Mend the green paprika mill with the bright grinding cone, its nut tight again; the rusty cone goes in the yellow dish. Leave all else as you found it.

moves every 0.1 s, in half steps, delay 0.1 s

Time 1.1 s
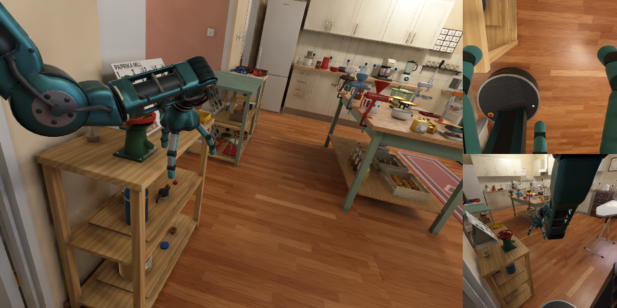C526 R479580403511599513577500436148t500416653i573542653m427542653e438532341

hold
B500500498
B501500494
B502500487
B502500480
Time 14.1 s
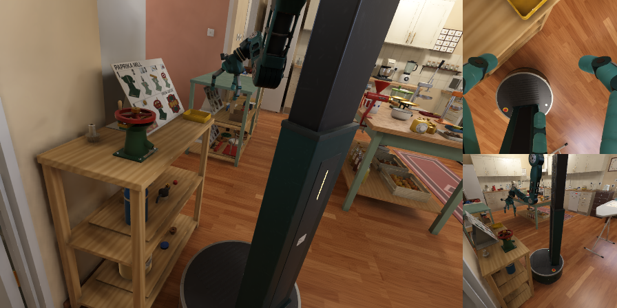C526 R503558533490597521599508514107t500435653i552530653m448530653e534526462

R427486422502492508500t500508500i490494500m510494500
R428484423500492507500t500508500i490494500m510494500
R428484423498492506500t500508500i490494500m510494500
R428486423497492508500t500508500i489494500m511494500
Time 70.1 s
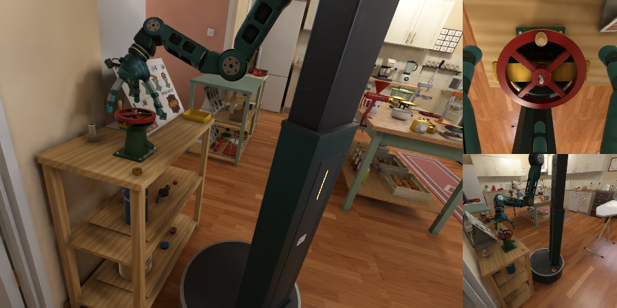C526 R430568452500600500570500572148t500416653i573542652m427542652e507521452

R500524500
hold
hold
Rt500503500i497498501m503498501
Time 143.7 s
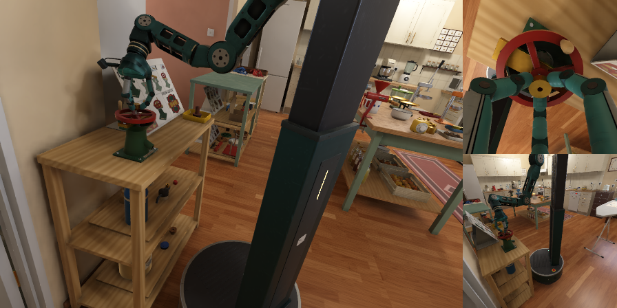C526 R430565452500600500522500598021t500481651i517510651m484509652e498517455

R500510500
R500508500
R500506500
hold
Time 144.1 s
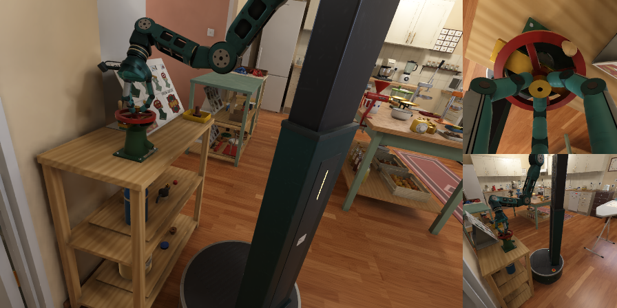C526 R430568452500600500522500598021t500481651i517510651m483510652e498518455

hold
R498500499501546498500
R500500500501592498500
R500500500500608500500
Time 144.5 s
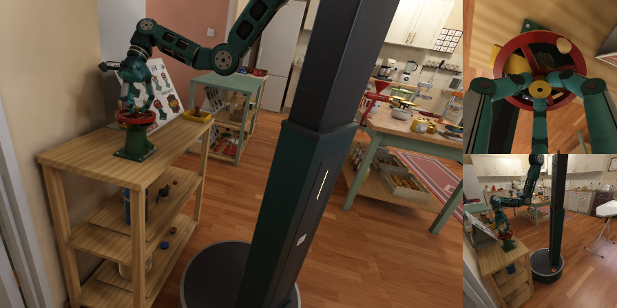C526 R430568452501600500543499590021t500481651i516509651m483510652e500519454

R500500500499610502500
R500500500502610501500
R500500500502602501500t500509496i487493494m513492493
R500500500501564503500t500503499i496497498m505497498
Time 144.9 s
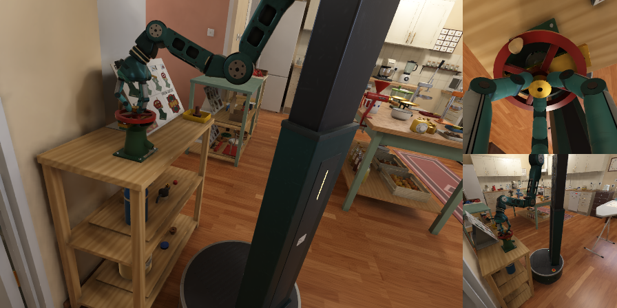C526 R430568452501600500595499530021t500481651i516509651m483510652e510523450

R501498498499524502500t500499500i501500500m499500500
R501498498500504500500t500499500
R501500498501492498500t500498500i501501500m498501500
R501500498501456498500t500498500i501501500
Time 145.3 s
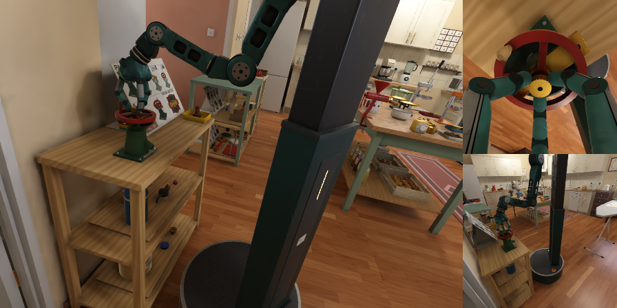C526 R430567452500600500599500512026t500479652i518511652m482510652e512524448

R500500500500418500500t500496500i503502500m497502500
R500500500500400500500
R499500502498396499500t500499500
R499500502498394499500t500499500i502501500m498501500
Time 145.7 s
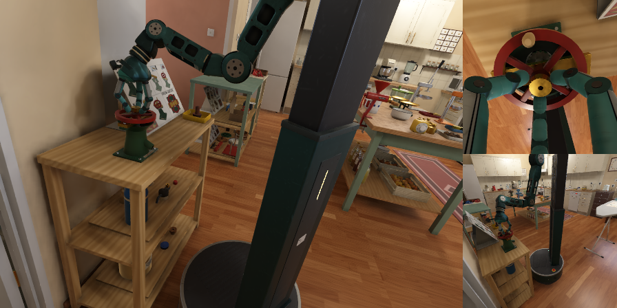C526 R431567452501600501575499566032t500475652i521512652m479512652e509522451

R499500502498396499500t500501501i498499501m502499501
R500498500500396500500t500503501i496498501m503498501
R500498500500404500500t500504500i496498500m504498500
R498498499498440499500t500505500i496498500m504498500
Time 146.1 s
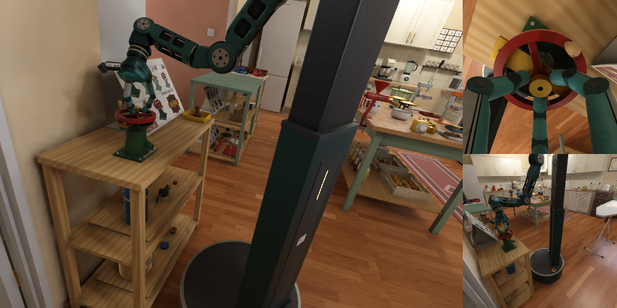C526 R431567452500600501499499600028t500478653i519511653m481511653e495516455

Rt500504498i494497497m506497497
R500500500t500508497i488493494m512493494
R500500500500510500500t500511495i484491491m517490491
R500500500500544500500t500508496i487493493m513492493
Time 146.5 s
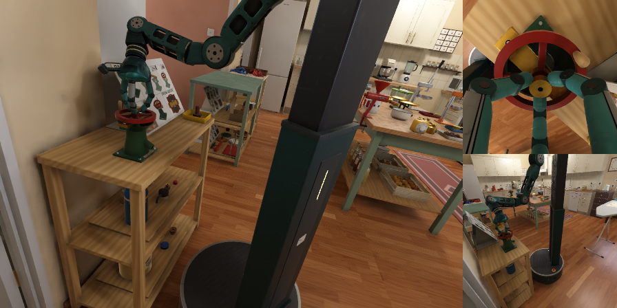C526 R431567452500600500491500600023t500481652i517510652m483510652e493515455

R500500500500582500500
R502498501500600500500i488493494
R502498501500604500500i487492493m514492493
R501500498502604501500t500510496i485491492m515491492
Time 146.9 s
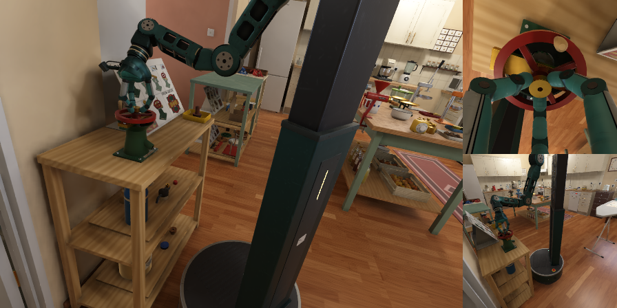C526 R430567452501600500548500587022t500481651i517510652m483510652e501519454

R503500499502604501500t500511495i483490491m517490491
R503498499502602501500t500512494i482490490m518490490
R501498498502596501500t500509496i487492493m513492493
R501498498501560503500t500503499i495497498m504497498
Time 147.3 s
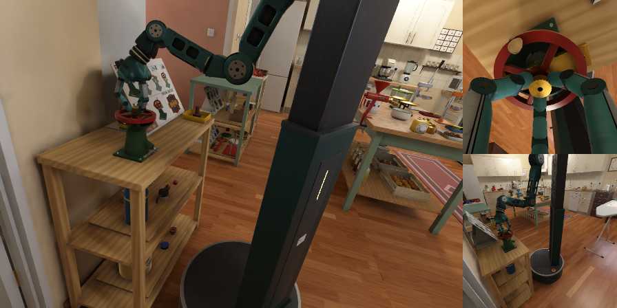C526 R430568452501600500596499530022t500481651i517510652m484509652e510523450

R501498498501522503500t500499500i501500500m499500500
Rt500499500m499501500
R501500498501492498500t500498500i501501500m498501500
R502500501501456498500t500498500i501501500m498501500
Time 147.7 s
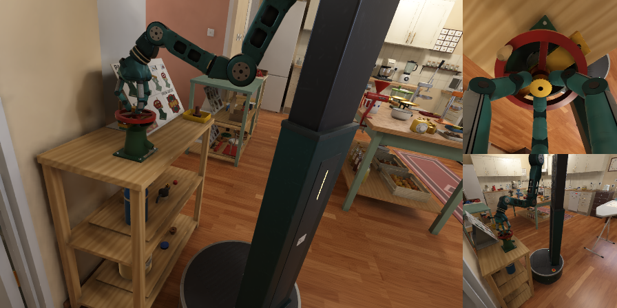C526 R430567452500600499599500512026t500479652i519511652m482510652e512524448

R502500501501418498500t500495500i504502500m495503500
R500500500500400500500t500495500
R499500502499396502500i503502500
R499500502500396500500t500498501
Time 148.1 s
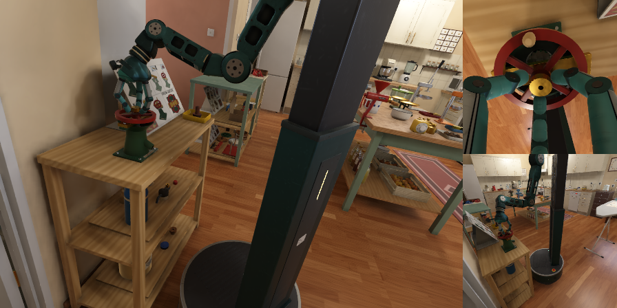C526 R431567452500600501569499573036t500474652i523513653m477513652e506521452

R499500502498396499500t500501501i497498500m502499500
R497500501498396499500t500504500i496497500m504498500
R497498501500404500500t500505500
R500498500500440500500t500505500i495497500m504498500
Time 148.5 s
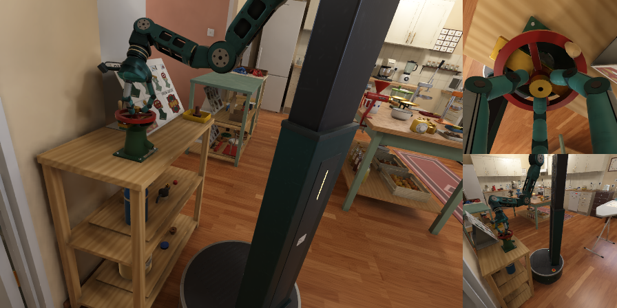C526 R431567452500600500508500600031t500476652i520512653m479512652e498517455

Rt500504500i497498500m504498500
Rt500503499i495497498m505497498
R500500500501510498500t500507497i489494495m510494495
R500500500500546500500t500509495i486492492m513493493
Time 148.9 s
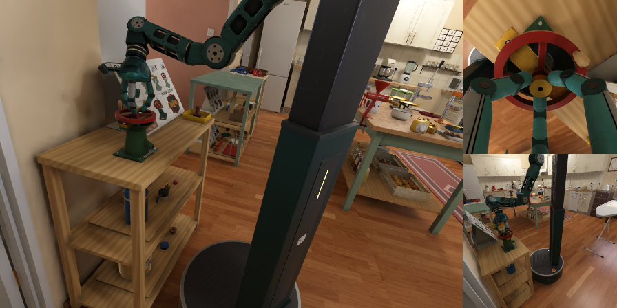C526 R431567452500600500491500600024t500480652i518510653m482510652e493515455

R500500500500582500500
R502498501500600500500
R503498499500604500500t500509496i486492492m514492493
R503498499499602502500t500511495i484491491m516491492
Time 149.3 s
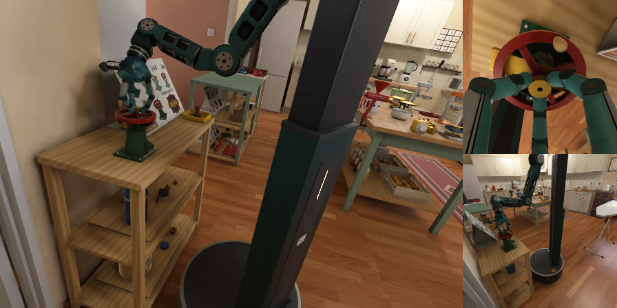C526 R430567452501600500557499582022t500481651i517510652m483510652e504520453

R501498498501602503500t500512494i483490490m516490491
R501498498502604501500
R501498498502598501500
R501498498501560503500i483490490
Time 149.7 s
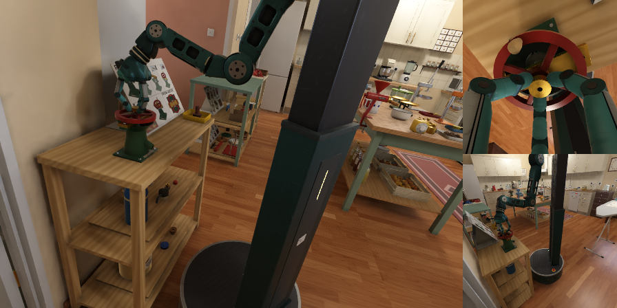C526 R430568452501600500596499529022t500481651i517510652m483510651e510523450

R501498498501522503500
hold
hold
Rt500509496i487492493m512493494
Rt500503499i495497498m504497498
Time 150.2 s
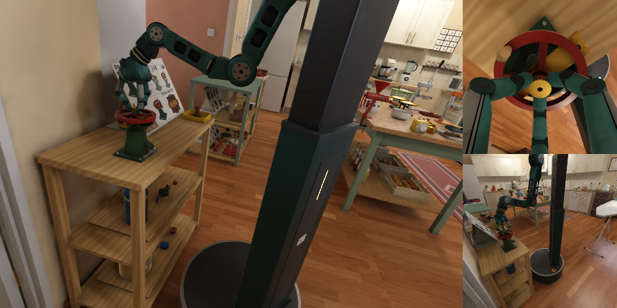C526 R430568452500600500599500511022t500481651i517510652m483510651e513524448

Rt500499500i501500500m499500500
R501498498501492498500t500499500m499501500
R501500498501456498500t500498500i501501500m499501500
R502500501500418500500t500498500i501501500m498501500
R499500502500398500500t500496499i502501499m497502500
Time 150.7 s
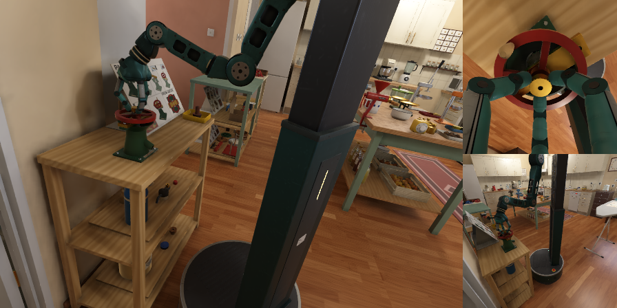C526 R431567452501600500597499525026t500479652i519511653m482510652e512523449

R499500502498396499500i502501499
R499500502498396499500t500499500
R499500502500396500500t500500502i498499501m501499501
R498500499500396500500t500501502m503498501
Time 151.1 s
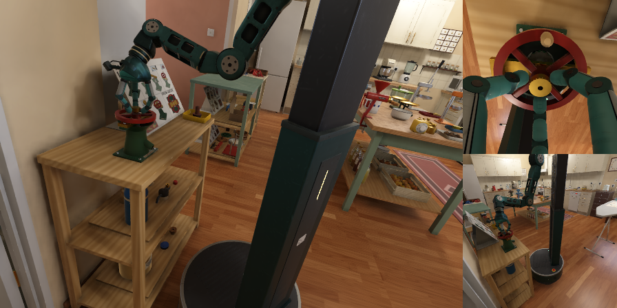C526 R431567452500600501544499590032t500475651i521512652m479512652e501519454

R500498500498404499500t500503501i497498501
R500498500498440499500t500505500i496498500m504498500
Rt500501499i497498499m502499499
Rt500505498i492495496m508495496
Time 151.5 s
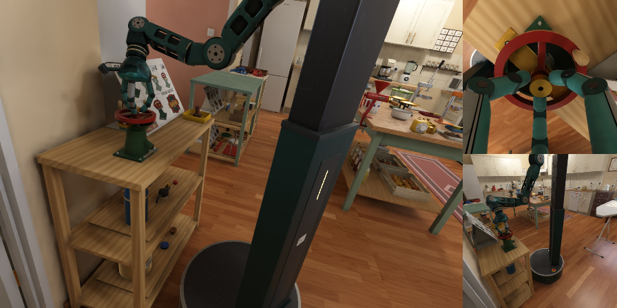C526 R431567452500600500491500600027t500478653i519511653m481511653e493515455

R500500500500510500500t500509495i486492492m515492492
R500500500500546500500t500511495i484491491m516491491
R500500500500582500500t500507497i487493493m513493493
R500498500500600500500
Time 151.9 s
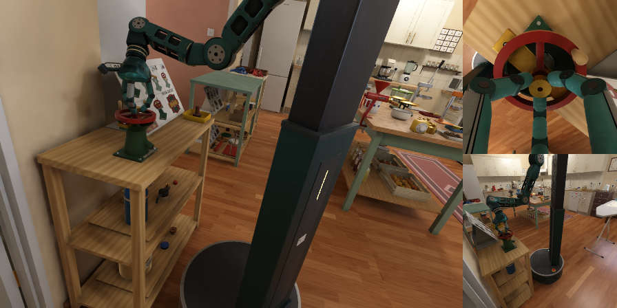C526 R431568452500600500504500600022t500481651i517510652m483510652e495516455

R500498500500604500500t500508496i485492492m515492492
R501498498500604500500t500510495i484491491m516491491
R501498498502602501500t500511495i482490490m518490490
R501498498502602501500
